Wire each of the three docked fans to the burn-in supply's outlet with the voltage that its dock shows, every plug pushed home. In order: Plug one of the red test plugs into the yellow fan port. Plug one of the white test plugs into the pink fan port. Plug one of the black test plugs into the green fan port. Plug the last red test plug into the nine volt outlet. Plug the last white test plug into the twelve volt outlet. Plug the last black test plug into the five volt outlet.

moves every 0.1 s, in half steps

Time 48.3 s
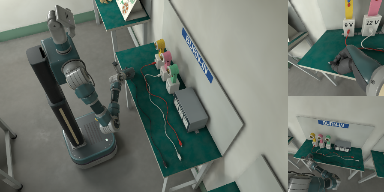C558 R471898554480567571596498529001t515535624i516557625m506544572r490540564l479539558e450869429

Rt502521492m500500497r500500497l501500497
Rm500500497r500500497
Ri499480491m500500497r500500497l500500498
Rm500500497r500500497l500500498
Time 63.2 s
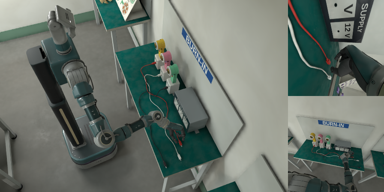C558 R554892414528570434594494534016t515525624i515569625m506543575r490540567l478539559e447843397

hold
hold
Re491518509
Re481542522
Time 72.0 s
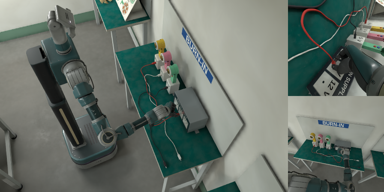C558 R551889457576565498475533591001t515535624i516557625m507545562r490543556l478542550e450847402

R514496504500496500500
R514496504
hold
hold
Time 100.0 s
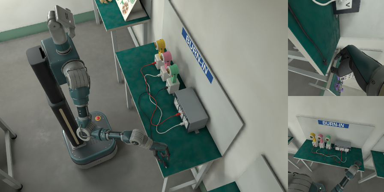C558 R529890383530570435593495537015t516526624i515568625m507544574r490540566l479539560e416875424

R493522487e504508517
R496508498e505504511
Re504502502
hold
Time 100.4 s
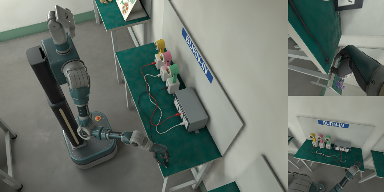C558 R529892382529570435593494535015t516526624i515568625m507544574r490540566l479539560e417877427

hold
R502510502500502500500
R505522505
R505528507500502500500
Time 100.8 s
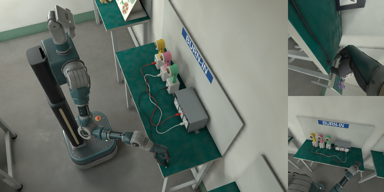C558 R529895382528570435594494535015t516526624i515568625m507544574r490540566l479539560e417877428

R502524504
R500518504
R498514502
hold
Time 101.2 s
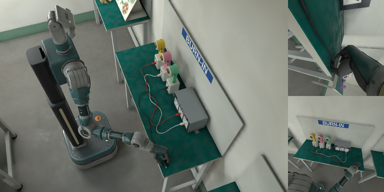C558 R530899383528570435594494534015t515526624i515568625m507544574r490540566l479539560e417878429

hold
Rt500500501
hold
Rt500499501
R500498500500506498500t500504500i500495500
R500498500500516498500t500506500
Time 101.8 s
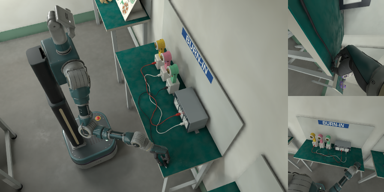C558 R530899382527570434595494532012t515528625i515566626m507544574r490540566l479539560e418878430

R502498502498520498500i500495500
Rt500505500i500495500
Rt500505500i500495500
R496498500500500500500t500505500i501494500
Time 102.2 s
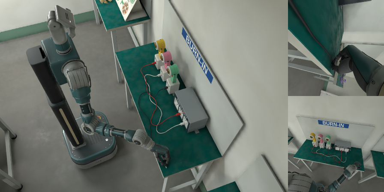C558 R530899383522570432597494525004t515533625i515561626m507544574r490540566l479539560e421880436

Rt500505500i501494500
Rt500505498i501495498
Rt501514495i502487495m500500498r500500498l500501498
Rt502522491i503479491m500500497r500500497l501500497
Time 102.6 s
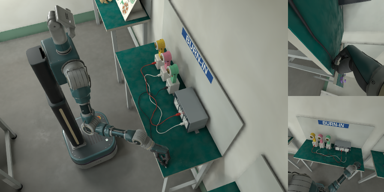C558 R530899383522570432597494525001t515535625i516559626m507544573r490540565l479539559e421880435

Rt503523491i504478491m500500497l501501497
Ri504477490m500500497r500500497l501501497
Rm500500497r500500497
Rm500500497r500500497l500500498
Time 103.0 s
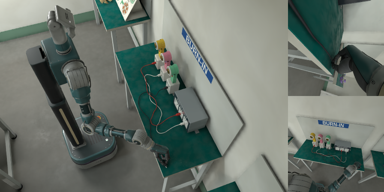C558 R530899382522570432597493525000t515537624i520558626m507544569r490540561l479540555e421880435

Rm500500497r500500497l500500498
hold
Rm500500497r500501497l500501498
hold
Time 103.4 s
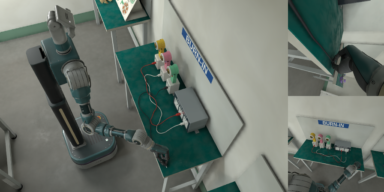C558 R530898382522570432597493525000t514537624i521558626m507544566r491540558l479540553e421880435

Rt506521492m500500497l500501498
R497488506500498502500m500501498r499501499
R497466508500496502500
R494442517496484502500
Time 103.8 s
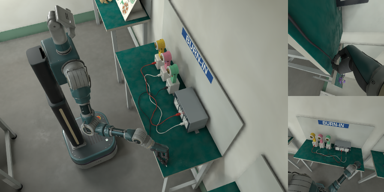C558 R530895383523570432596494527000t515537624i521558626m507545563r490542556l478541551e421880434

R490432531494472503500t506521492i499476489r500502499
R485434545491462505500
R484444554491460505500e470474446
R482454564491460505500t506522491i501477490
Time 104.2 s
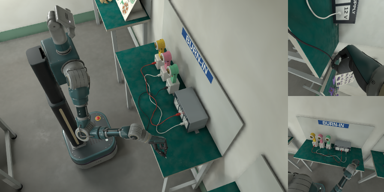C558 R528882392538567436587499550000t517536624i518558626m507545563r490543556l478541551e415875424

R483460575491460505500
R483466581491460505500
R482470584491460507500
R481476590491460507500
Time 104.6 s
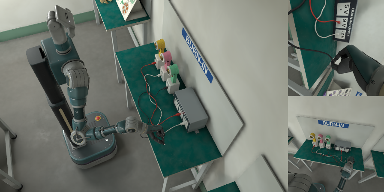C558 R525876409552564444569507572000t519536624i519558626m507545563r490543556l478541551e409871416

R481480594491460505500e495484475
R482486599491460505500
R482490599491460505500
R484494599491460505500
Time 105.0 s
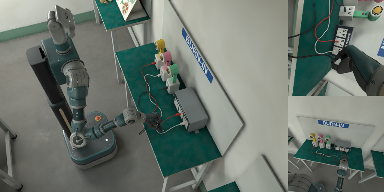C558 R523873429564563456547514587000t519536624i519558626m507545563r490543556l478541551e409867411

R484498599491460505500
R487502597491460505500e530486483
R489506595491460507500e536488486
R492508590491460507500
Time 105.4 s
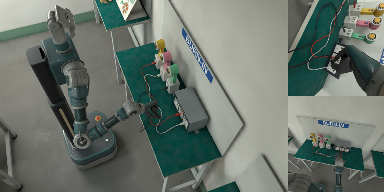C558 R521873448572563470521521595000t519536624i519558626m507545563r490543556l478541551e414865407

R494510584491460505500
R497514578491460505500
R500516572491460505500t502522491
R505520561491460505500e553482492
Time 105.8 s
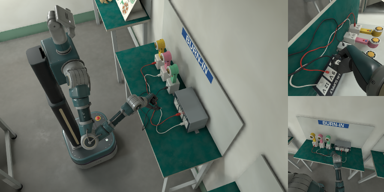C558 R521876462575564484497527596000t519536624i519558626m507545563r490543556l478541551e424861404

R508524551491462505500e553484496
R520532539491464505500e552486500
R533544528493470505500e550488506
R542546505496480504500e537494508
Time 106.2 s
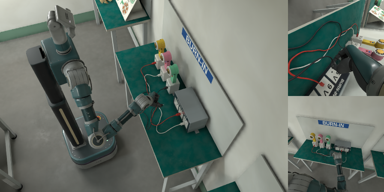C558 R527884472575567500471533590000t519536624i519558626m507545563r490543556l478541551e435858404

R538538484
R524522481
R509508489
hold
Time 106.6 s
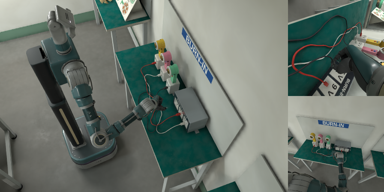C558 R531888469574567501469533589000t519536624i519558626m507545563r490543556l478541551e438858405

hold
R513498508503502494500
R529498513503504490500
R538498517503506490500
R538498517503506490500
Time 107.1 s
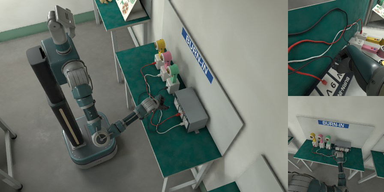C558 R536888470577563500472533590000t519536624i519558626m507545563r490543556l478541551e440859407

R531498514503504490500
R519500508503504492500
R507498505
hold
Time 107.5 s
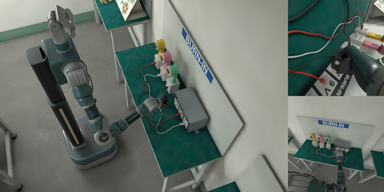C558 R542888472580560499477533592000t519536624i519558626m507545563r490543556l478541551e442861410

R498498502500500498500
hold
hold
R504498502500496502500
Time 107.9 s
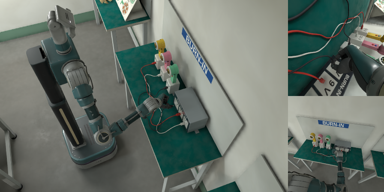C558 R542888472581559499477533592000t519536624i519558626m507545563r490543556l478541551e441861410

R509496505500494502500
R515496506498494502500
R515498508
R515498508
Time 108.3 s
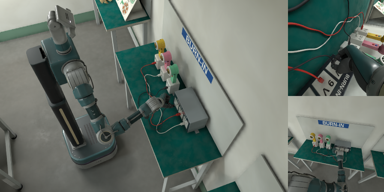C558 R545888473580560502473533590000t519536624i519558626m507545563r490543556l478541551e445860411

R511498505
R512498503500496500500
R514496504500494500500
R514496502500494500500
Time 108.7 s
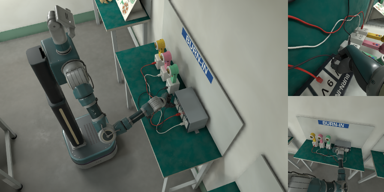C558 R546888474580561503471533590000t519536624i519558626m507545563r490543556l478541551e448860412

Rt500521492i501476489
R506498501
hold
hold
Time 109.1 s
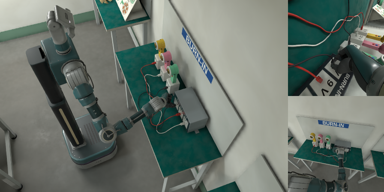C558 R547888474579561505469533589000t519536624i519558626m507545563r490543556l478541551e449859412

hold
hold
R508498501500500500500
R510500501500498500500t502531486i504468483
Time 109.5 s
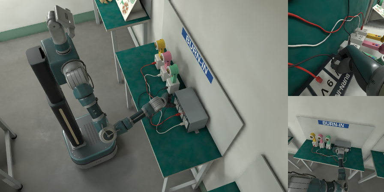C558 R547888474579561505469533589000t519536624i519558626m507545563r490543556l478541551e449859413

R512498501500496500500t502533483i505466480
R514498502500494500500t502534483
R514496500498492502500
R518496500498490502500t500533483
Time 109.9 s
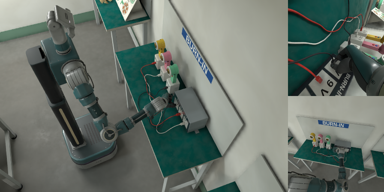C558 R548888474578562507466532588000t520537624i516557625m507545563r490543556l478541551e451858413

R520496502498488502500
R522494503500490500500
R522494503t499534482i507467481
hold
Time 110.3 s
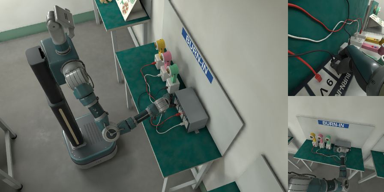C558 R549888474575565513458532585000t522538624i516558625m507545563r490543556l478541551e454857413

R518496504500500498500
hold
hold
R512498503
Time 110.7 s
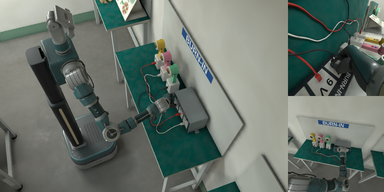C558 R549888474575565513457532584000t523539623i516558625m507545563r490543556l478541551e454856413

R506498503500504496500
R502498502503510494500
R498500504503518492500
R494500503503522490500e471520503
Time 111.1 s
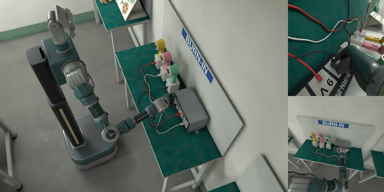C558 R549888474576564511461532586000t522538624i516558625m507545563r490543556l478541551e452857413

R492500503503522490500
R494498503
hold
R496496502500502498500
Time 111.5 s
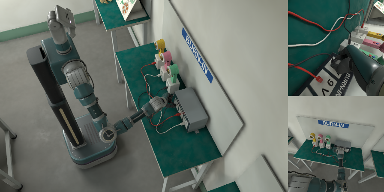C558 R548888474580560503472533590000t521538624i516558625m507545563r490543556l478541551e448860413

hold
hold
Rt501533483i507466482
R498498500t500518493i503482493
R502498502500500500500t499500500i500499500
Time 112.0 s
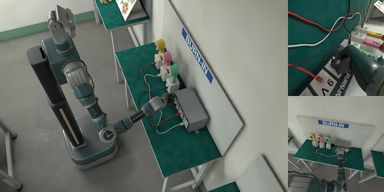C558 R548888474580560503473533591000t521537624i516559625m507545563r490543556l478541551e448860413

Rt500499500i500501500
Rt500499500i500501500
R494490503t500499499i500501499
R481472506t500498499i500502499
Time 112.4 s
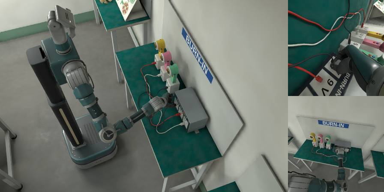C558 R548888475580560503473532591003t521535624i516561626m507545563r490543556l478541551e448860413

R464452500t497490500i500509500m500498503r500498504l500500502
R447436488t495485500i499513500m500498505l500499503
R434426478t495482500i499516500m500499507r500498507l501498506
R431422474t497483500i500517500m500500506r500500504l500499504e465472454
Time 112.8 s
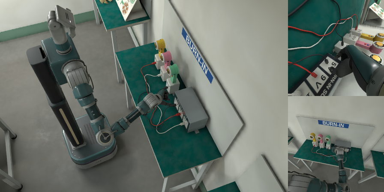C558 R539876473580560502473533591023t517521624i515574625m507543568r490541560l478540554e444856406

R431424474t498484500i500516500m499501506r500500504l500500502e465474458
R431426474i500510500l500500502e464476462
R429430472i500504500r500500502e460478465
R425434469m500500501r500500502e453484470
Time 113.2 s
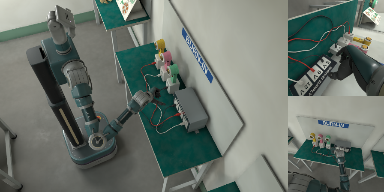C558 R527863468580560503473532591045t515506624i515589625m506544574r490541564l478540557e436851398

R433456472l500500501e450496480
R450492480r500499501
R471514489
R489512495498502502500l501500501
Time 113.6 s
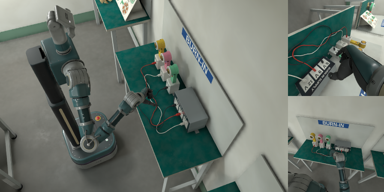C558 R515857462580560503473532591047t515504624i515589625m506544574r490540566l478540559e427852396

R496504500
hold
Rl500499500
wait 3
R500500504
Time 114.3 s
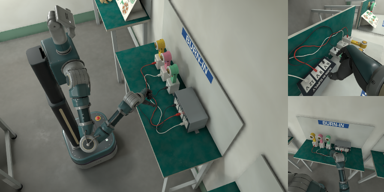C558 R515858462580560501474533591047t515504624i515589625m506544574r490540566l479539559e427852396

hold
hold
hold
hold
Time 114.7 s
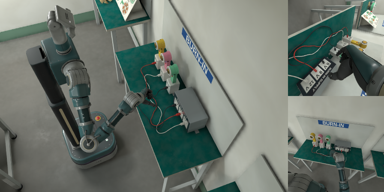C558 R515858462580560501474533591047t515504624i515589625m506544574r490540566l479539559e427852396

hold
hold
hold
hold
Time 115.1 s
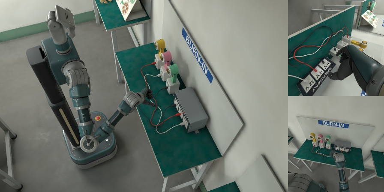C558 R515858462580560501474533591047t515504624i515589625m506544574r490540566l479539559e427852396

hold
hold
hold
hold
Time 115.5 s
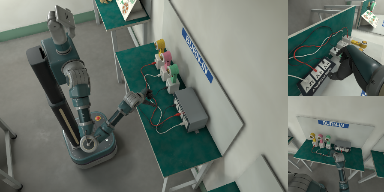C558 R515858462580560501474533591047t515504624i515589625m506544574r490540566l479539559e427852396

done
